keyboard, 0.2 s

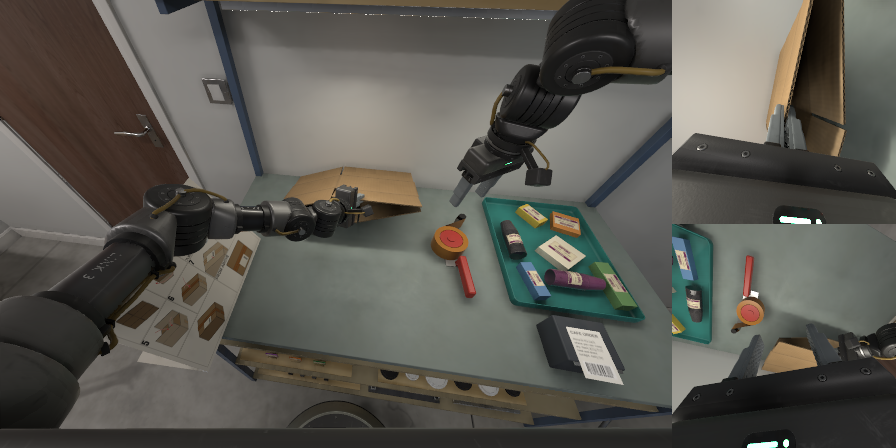R 277 367 395, -5 99 10, -91 0 -42, 60. L 75 560 587, 50 40 77, -7 90 -42, 3. Base. Head 0 49. Camera 1584, 0 76 65, 100 0 0

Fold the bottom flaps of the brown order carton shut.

L> a1 r32 s1 k4 j1 x2
